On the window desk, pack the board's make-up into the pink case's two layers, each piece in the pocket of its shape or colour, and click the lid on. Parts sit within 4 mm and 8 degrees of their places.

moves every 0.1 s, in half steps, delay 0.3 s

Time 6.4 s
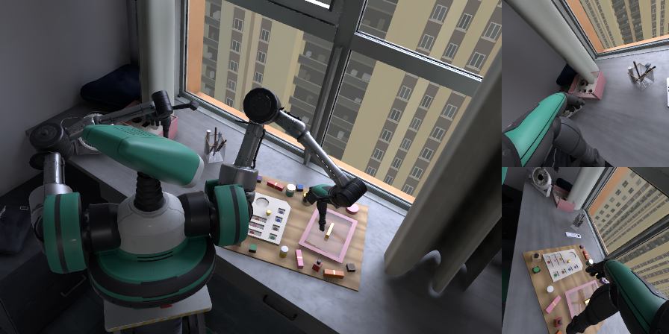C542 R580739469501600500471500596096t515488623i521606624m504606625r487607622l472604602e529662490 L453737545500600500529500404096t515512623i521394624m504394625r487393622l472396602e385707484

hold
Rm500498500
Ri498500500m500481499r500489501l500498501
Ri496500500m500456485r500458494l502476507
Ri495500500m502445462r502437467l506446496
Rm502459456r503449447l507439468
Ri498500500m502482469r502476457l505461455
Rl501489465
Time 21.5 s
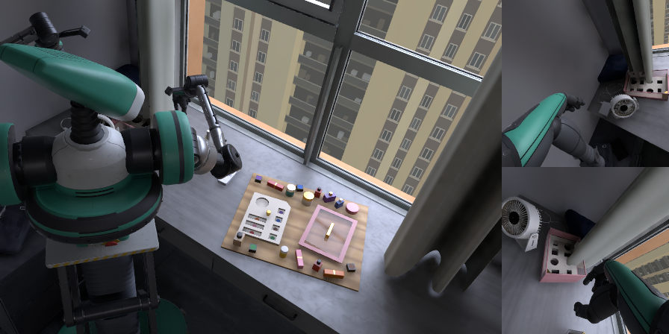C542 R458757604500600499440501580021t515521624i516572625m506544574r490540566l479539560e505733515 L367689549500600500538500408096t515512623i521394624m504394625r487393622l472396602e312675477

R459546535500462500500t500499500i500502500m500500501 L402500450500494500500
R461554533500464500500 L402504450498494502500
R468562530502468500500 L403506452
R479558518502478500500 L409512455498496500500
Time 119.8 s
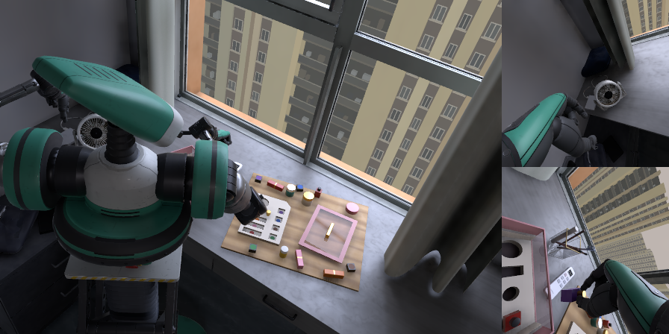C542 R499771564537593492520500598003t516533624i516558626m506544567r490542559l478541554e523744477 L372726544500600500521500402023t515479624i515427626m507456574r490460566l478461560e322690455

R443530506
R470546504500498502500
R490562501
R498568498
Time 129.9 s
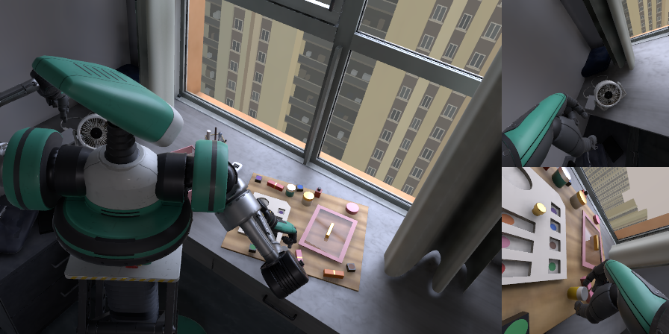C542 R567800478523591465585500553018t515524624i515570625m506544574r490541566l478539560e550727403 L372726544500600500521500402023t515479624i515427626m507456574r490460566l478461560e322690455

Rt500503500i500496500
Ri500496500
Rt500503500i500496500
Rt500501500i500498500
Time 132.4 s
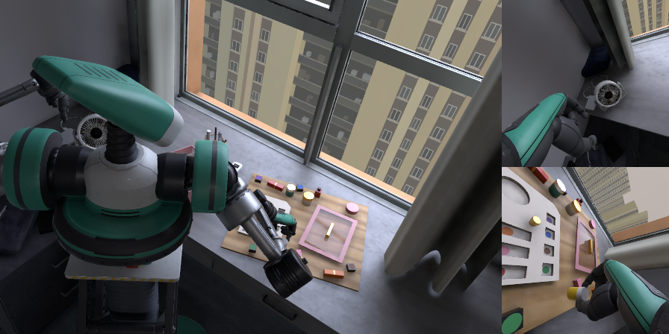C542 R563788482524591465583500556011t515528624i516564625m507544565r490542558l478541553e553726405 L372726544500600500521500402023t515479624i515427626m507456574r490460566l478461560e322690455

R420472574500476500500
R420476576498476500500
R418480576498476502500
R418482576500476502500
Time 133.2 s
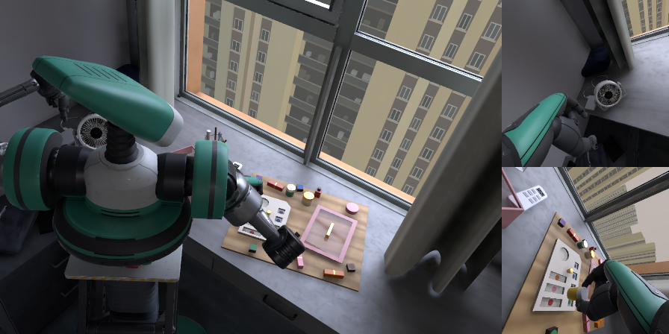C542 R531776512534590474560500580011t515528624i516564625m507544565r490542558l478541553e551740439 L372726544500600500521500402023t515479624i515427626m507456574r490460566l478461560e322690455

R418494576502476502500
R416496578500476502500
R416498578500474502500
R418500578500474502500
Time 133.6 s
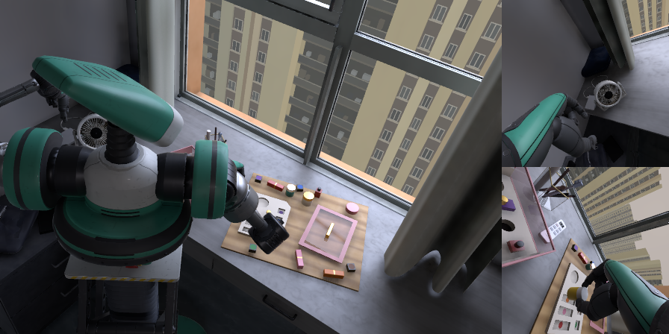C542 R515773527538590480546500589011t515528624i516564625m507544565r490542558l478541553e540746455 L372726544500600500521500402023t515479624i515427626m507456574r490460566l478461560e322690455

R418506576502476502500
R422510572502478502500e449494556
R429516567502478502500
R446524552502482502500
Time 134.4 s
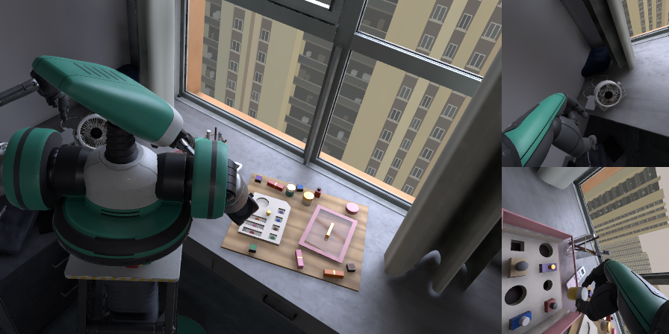C542 R485776556543590493517500598011t515528624i516564625m507544565r490542558l478541553e521746476 L372726544500600500521500402023t515479624i515427626m507456574r490460566l478461560e322690455

R502560500
R500538500
R500518500
hold
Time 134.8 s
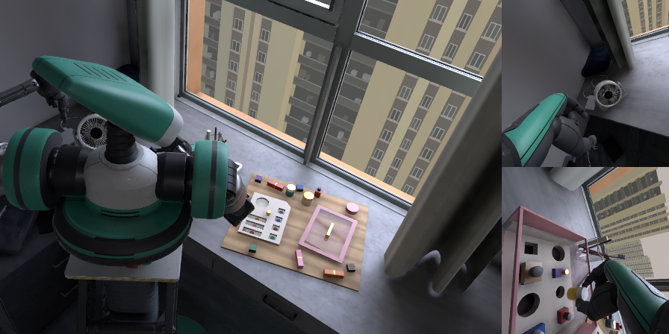C542 R484789557542590493516500599011t515528624i516564625m507544565r490542558l478541553e519748474 L372726544500600500521500402023t515479624i515427626m507456574r490460566l478461560e322690455

hold
hold
R500502500502500500500
R500506500504500500500
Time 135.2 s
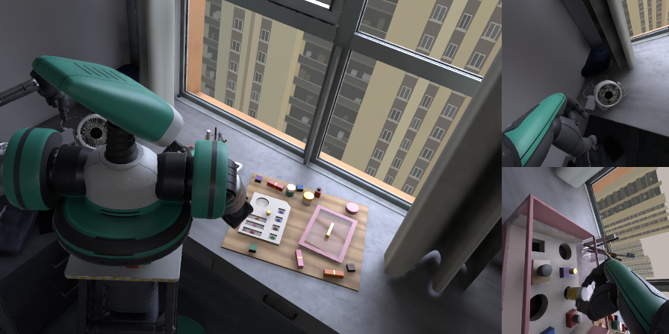C542 R484792557542591493516500599011t515528624i516564625m507544565r490542558l478541553e519748473 L372726544500600500521500402023t515479624i515427626m507456574r490460566l478461560e322690455

R500510500
R500512500
R500514500
R500514500
R500516500
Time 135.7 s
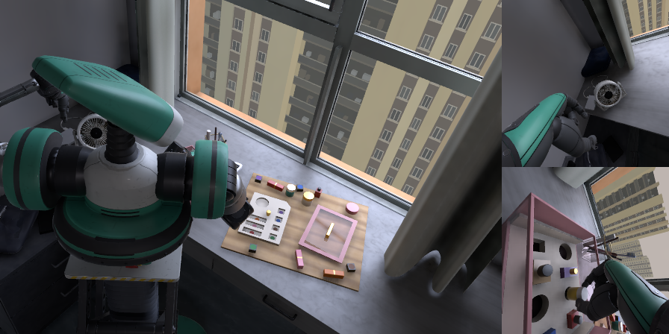C542 R484794557542591495516498599011t515528624i516564625m507544565r490542558l478541553e519748472 L372726544500600500521500402023t515479624i515427626m507456574r490460566l478461560e322690455

R500518500
R500516498
R500512498
R500506500
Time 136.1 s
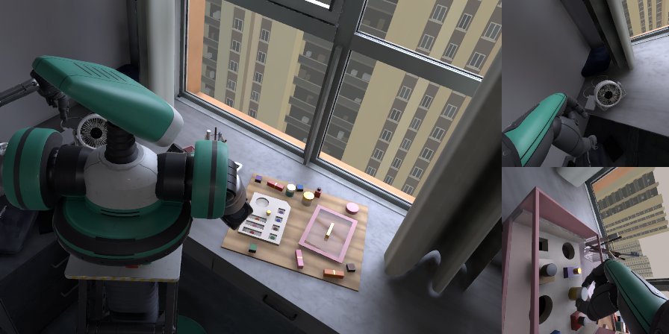C542 R484797557542591495516498599011t515528624i516564625m507544565r490542558l478541553e518749472 L372726544500600500521500402023t515479624i515427626m507456574r490460566l478461560e322690455

hold
hold
hold
Rt501503499i500497499
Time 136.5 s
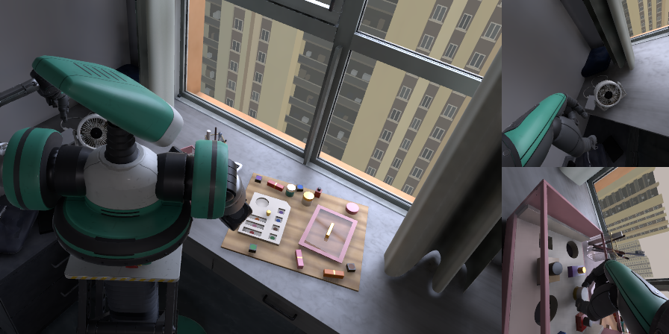C542 R484799557542591495516498599011t515528624i516564625m507544565r490542558l478541553e518749472 L372726544500600500521500402023t515479624i515427626m507456574r490460566l478461560e322690455

Rt499500500i500499500
Rt500499500i500501500
Rt500498500i500502500
Rt500498500i500502500
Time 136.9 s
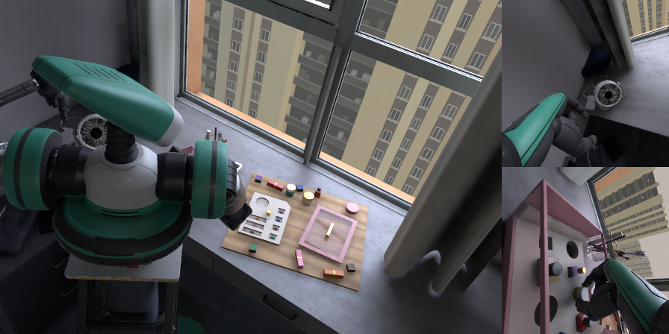C542 R484799557542591495516498599012t516527624i515565625m507544565r490542558l478541553e518749472 L372726544500600500521500402023t515479624i515427626m507456574r490460566l478461560e322690455

Rt500497500i500503500
Ri500504500m500500503r500500502l500500502
Rm500499506r500500503l500500503
Rt500499500m500500506r500500504l501498505
Rm500500505r500500503l500499503
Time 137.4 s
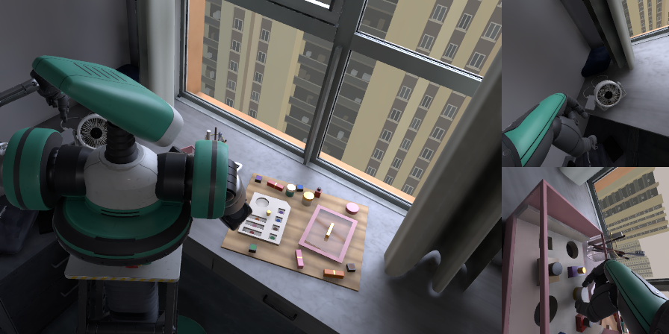C542 R484799557542591495516498599016t515525624i515568625m506544565r490542558l478541553e518749472 L372726544500600500521500402023t515479624i515427626m507456574r490460566l478461560e322690455

Rm500500502
Rm500500502r500500502l500500502
Rm500500502r500500502
hold
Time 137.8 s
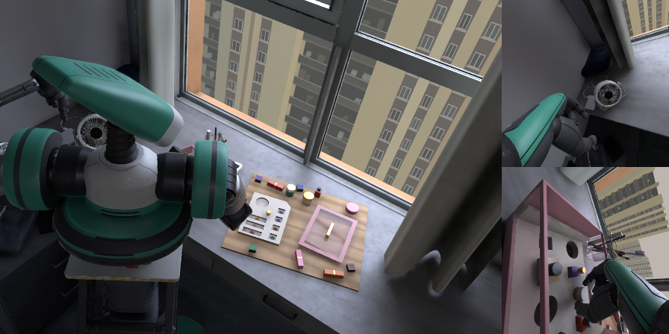C542 R484799557542591495516498599018t515523624i515571625m507543572r490542562l478540557e518749472 L372726544500600500521500402023t515479624i515427626m507456574r490460566l478461560e322690455

R500490500r500499501l501499501
R500472500r500499501
R500450500e511492509
R500432498r500499501e513490513
R504430498
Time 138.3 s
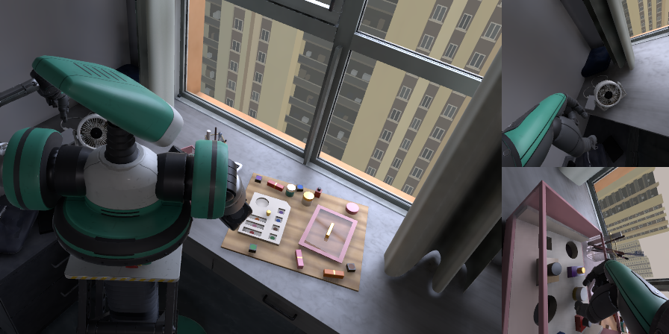C542 R484797557542591495516498599019t515523624i516571625m507543574r490541565l479539559e518749472 L372726544500600500521500402023t515479624i515427626m507456574r490460566l478461560e322690455

R514440501500504502500
R534456501500508506500
R562468501501514510500
R588476499503520514500
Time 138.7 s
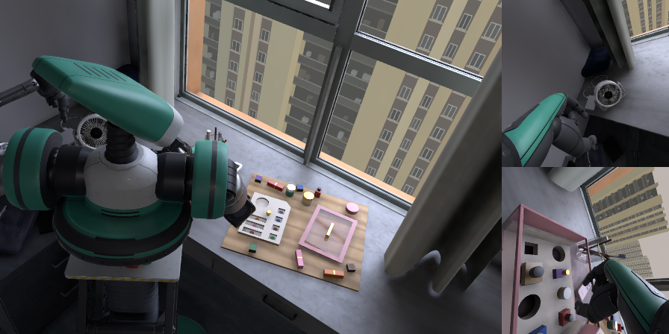C542 R485784557541591495516498599019t515523624i516571625m507543574r490540566l479539560e521747474 L372726544500600500521500402023t515479624i515427626m507456574r490460566l478461560e322690455

R606482498505526518500
R613486497506528521500
R616490499508526521500e559488462
R616492499509526519500
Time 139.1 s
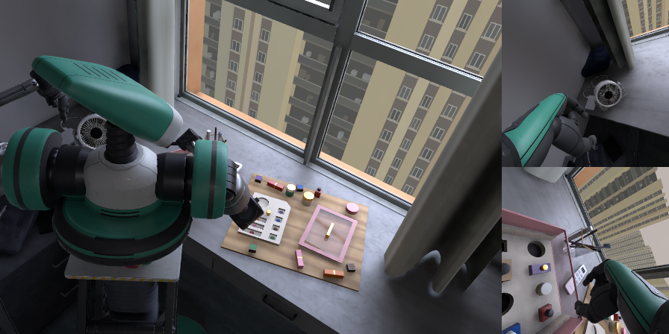C542 R500779557531595492529499596019t515523624i516571625m507543574r490540566l479539560e529746469 L372726544500600500521500402023t515479624i515427626m507456574r490460566l478461560e322690455

R617494497509528519500
R615496497511528519500
R617498497511528517500
R617500497513526517500
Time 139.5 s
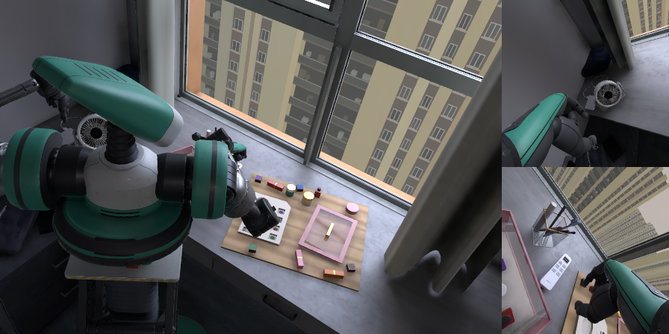C542 R523778557516598493547499588019t515523624i516571625m507543574r490540566l479539560e540744462 L372726544500600500521500402023t515479624i515427626m507456574r490460566l478461560e322690455

R615502497513526517500
R615504495515528515500e526486470
R615506495515528515500
R615506495515528513500
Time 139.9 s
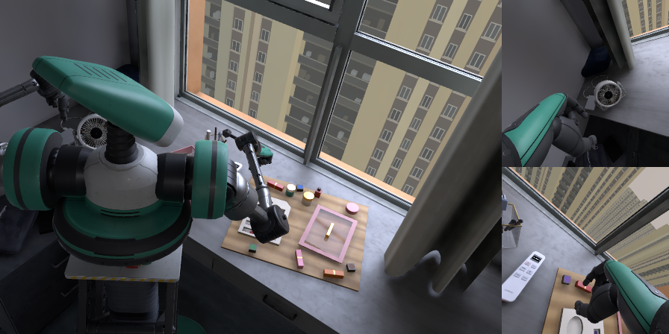C542 R546778557502600499563500578019t515523624i516571625m507543574r490540566l479539560e546742454 L372726544500600500521500402023t515479624i515427626m507456574r490460566l478461560e322690455

R615510495515528513500
R613512495517528513500
R613514495517526511500
R613516495519526512500
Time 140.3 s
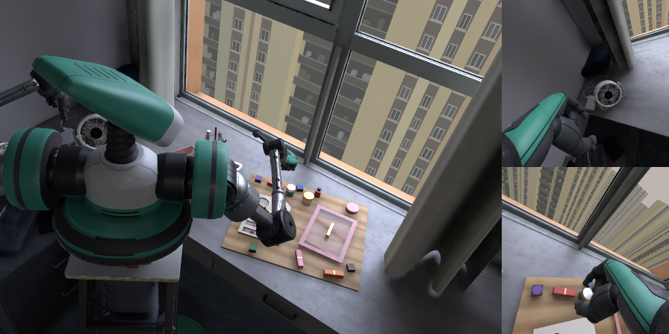C542 R568780556492599509577500564019t515523624i516571625m507543574r490540566l479539560e550740450 L372726544500600500521500402023t515479624i515427626m507456574r490460566l478461560e322690455

R613518495519526510500
R605524494517526509500
R595530495516524505500
R574534498514520503500
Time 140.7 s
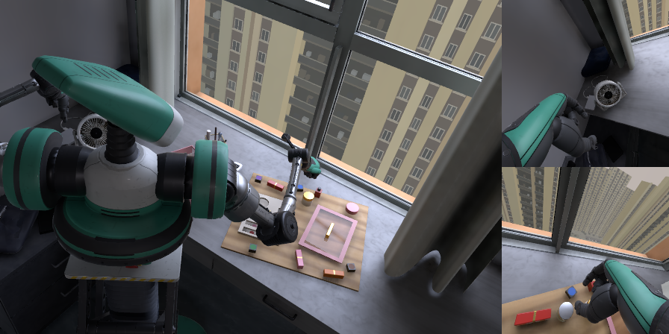C542 R591783556486596524587501549019t515523624i516571625m507543574r490540566l479539560e551739450 L372726544500600500521500402023t515479624i515427626m507456574r490460566l478461560e322690455

R548536498510512503500
R524528500506506500500
hold
R500502502500502498500
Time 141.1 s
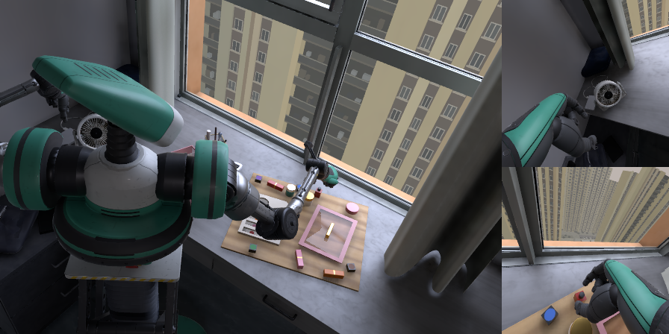C542 R607790556486593534593501537019t515523624i516571625m507543574r490540566l479539560e551738455 L372726544500600500521500402023t515479624i515427626m507456574r490460566l478461560e322690455

hold
hold
R502514500t500502500i500497500
R502528500500498500500i500498500
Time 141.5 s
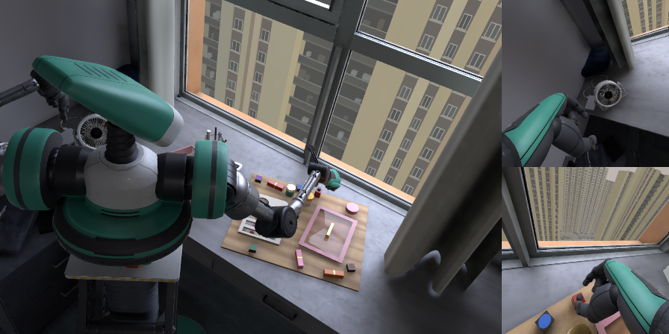C542 R608792556487593535593500536019t515523624i516571625m507543574r490540566l479539560e550738455 L372726544500600500521500402023t515479624i515427626m507456574r490460566l478461560e322690455

R502536498t500506499i500493499m500500498r500500498l500500498
R500532498t500499500i499500500m499500500r501500500l501500500
R500520500t500503499i500496499r500500499l500500499
R500506502500500500500t500499501i500500501m500500501r500500501l500500501
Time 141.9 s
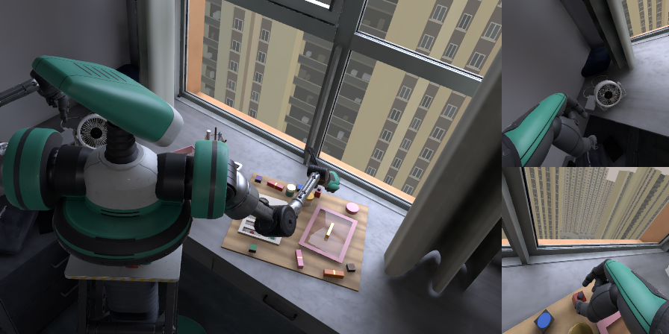C542 R608796556486593535593500537015t515526624i516568625m507543574r490540565l479539559e549739457 L372726544500600500521500402023t515479624i515427626m507456574r490460566l478461560e322690455

R500500500t500501500i500498500
Rt500505500i500494499m500500498r500501498l500501498
Rt500500501i500501500m500500501r500500501l500500501
Rt500499500r500500501l500500501
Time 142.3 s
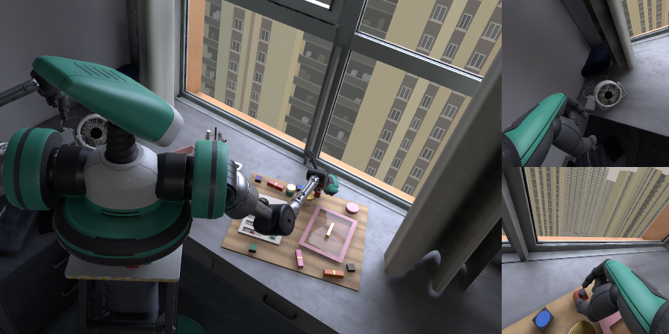C542 R608799556486593535593500537013t515527624i515566626m506543574r490540565l479539559e549739458 L372726544500600500521500402023t515479624i515427626m507456574r490460566l478461560e322690455

hold
R500500498t500499500
hold
hold
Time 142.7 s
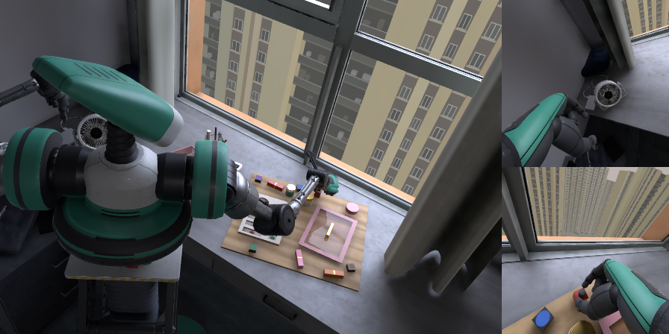C542 R608799556486593535593500537013t515527624i516567626m506543575r490540566l478539560e549739458 L372726544500600500521500402023t515479624i515427626m507456574r490460566l478461560e322690455

hold
Rt500505500i500495500
hold
Rt500505500i500494500
Rt500505500i500494500
Rt500504500i500494500
Rt500503499i500495499m500500499l501500499
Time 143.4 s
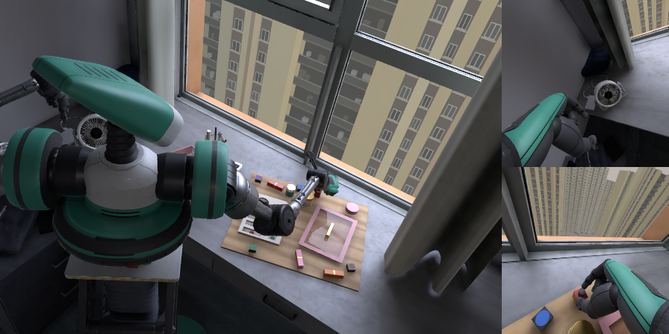C542 R608799555486593535593500537006t515531624i516562626m506543575r490540566l478539560e549739457 L372726544500600500521500402023t515479624i515427626m507456574r490460566l478461560e322690455

Rt500507498i501492497m500500497r500500497l501500497
hold
Rm500500497r500500497
Rm500500497r500500497l500500498
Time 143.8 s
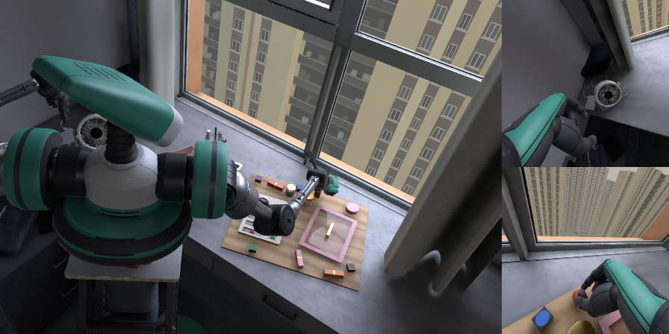C542 R608799555486593535593500537006t515531625i515561626m506543574r490540565l479539559e549739457 L372726544500600500521500402023t515479624i515427626m507456574r490460566l478461560e322690455

Rm500500497l500500498
hold
Rm500500497r500500497l501501498
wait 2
Rm500500497r500501499l500501498
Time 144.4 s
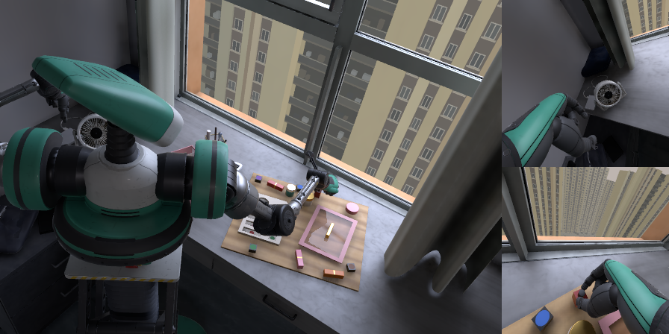C542 R608799555486593535593500537006t515531625i515561626m506544569r490540561l479539555e549739457 L372726544500600500521500402023t515479624i515427626m507456574r490460566l478461560e322690455

hold
hold
R500490500m500501499r499501499
R500474500
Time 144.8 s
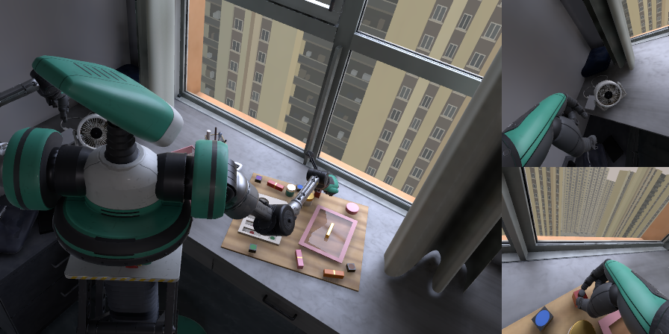C542 R608799555486593535593500537006t515531625i515561626m507544565r490541558l479541552e549739457 L372726544500600500521500402023t515479624i515427626m507456574r490460566l478461560e322690455

R494458502500498500500e513494483
R484446503500496500500
R462444503500492500500
R433448507500486500500
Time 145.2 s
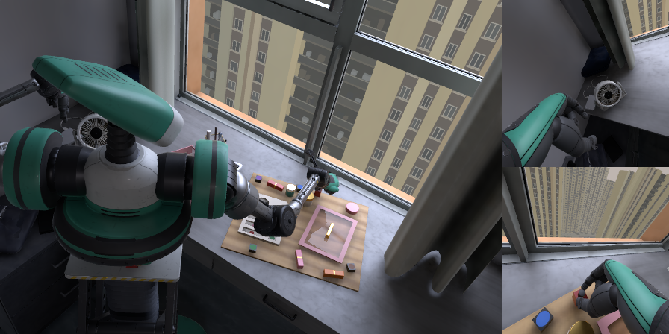C542 R608795555486593535593500537007t515531625i515561626m507545564r490542558l479541552e550738456 L372726544500600500521500402023t515479624i515427626m507456574r490460566l478461560e322690455

R409456507500482500500
R395464510500480502500
R389472509500478502500
R387478511500476502500
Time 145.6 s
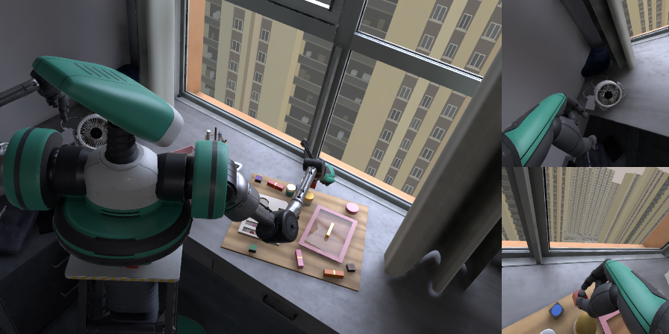C542 R596784556484593534590499544007t515531625i515561626m507545564r490542558l479541552e550740450 L372726544500600500521500402023t515479624i515427626m507456574r490460566l478461560e322690455

R385482509498476500500e491508485
R385482511498476500500
R387484509500476502500
R385486511500476502500
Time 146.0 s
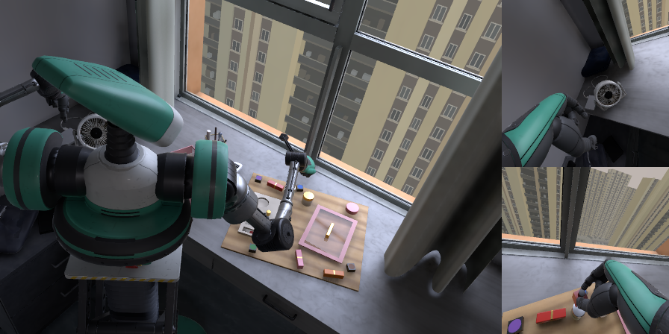C542 R573779558479593530582500557007t515531625i515561626m507545564r490542558l479541552e547743445 L372726544500600500521500402023t515479624i515427626m507456574r490460566l478461560e322690455

R385488511500478502500
R387488511500478500500
R387490509500476502500
R387490509500476502500e487508515
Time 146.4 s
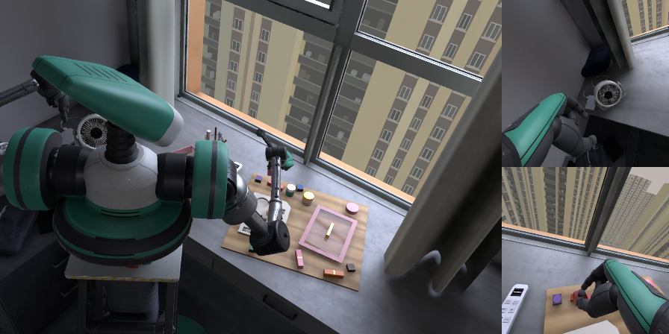C542 R550776560475593527572500569007t515531625i515561626m507545564r490542558l479541552e544745445 L372726544500600500521500402023t515479624i515427626m507456574r490460566l478461560e322690455

R385492509500476502500e484508521
R387494509500478500500e480510525
R387494511500478500500
R387496511500478500500
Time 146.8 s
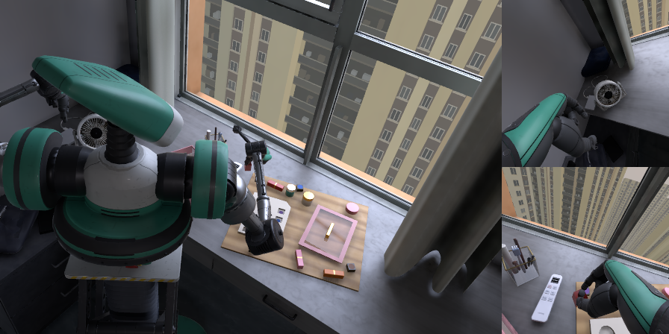C542 R527774561470593522560500580007t515531625i515561626m507545564r490542558l479541552e541747448 L372726544500600500521500402023t515479624i515427626m507456574r490460566l478461560e322690455

R385496511500476502500
R387498509500476502500
R387498509500478500500
R387500509500478500500
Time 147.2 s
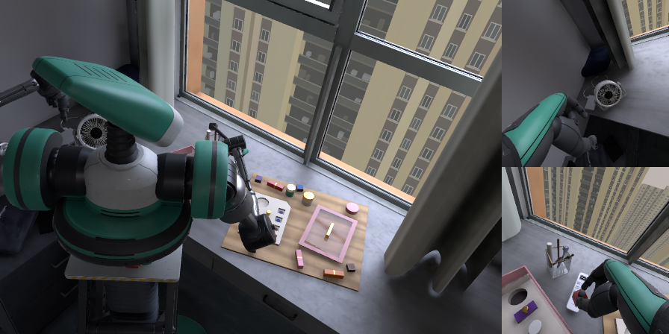C542 R504773563467593517547500588007t515531625i515561626m507545564r490542558l479541552e535749454 L372726544500600500521500402023t515479624i515427626m507456574r490460566l478461560e322690455

R385502511500478500500
R387506511500476502500
R391508510500478502500
R397512508500480500500
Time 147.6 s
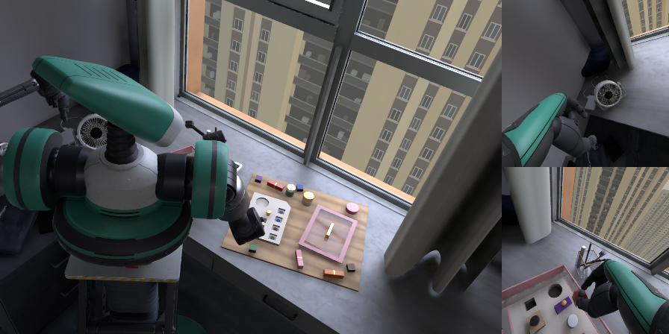C542 R481773565465593512533500595007t515531625i515561626m507545564r490542558l479541552e526751461 L372726544500600500521500402023t515479624i515427626m507456574r490460566l478461560e322690455

R411518507500484500500
R435526505500486500500
R464538503
R486554501e496502496
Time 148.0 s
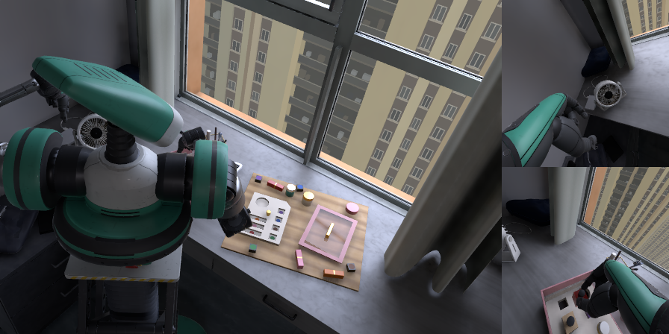C542 R460776567464593506519501598007t515531625i515561626m507545564r490542558l479541552e517751468 L372726544500600500521500402023t515479624i515427626m507456574r490460566l478461560e322690455

R498562500
R502556500
R500538500
R500518498
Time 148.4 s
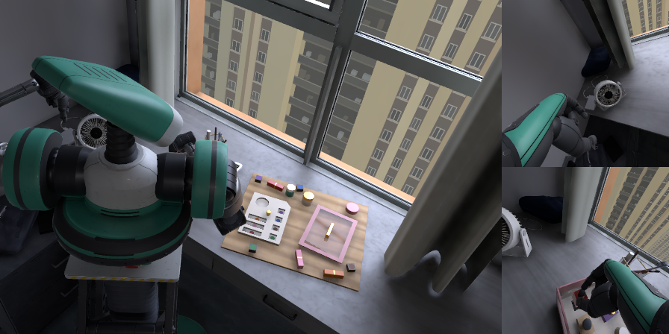C542 R455785567464593505515501599007t515531625i515561626m507545564r490542558l479541552e515751468 L372726544500600500521500402023t515479624i515427626m507456574r490460566l478461560e322690455

hold
hold
hold
hold
